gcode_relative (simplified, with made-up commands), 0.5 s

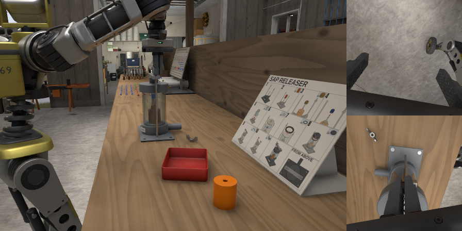R 415 -230 281, 0 0 -100, -97 25 0, 4. L 160 553 252, 0 0 -100, 0 -100 0, 110. Base. Camera -244 -986 342, 68 70 -23, 71 -70 -1

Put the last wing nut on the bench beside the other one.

T1 G91 G1 X6.1 Y-0.2 Z0.5 A0.0 B0.0 C16.3 S0.0
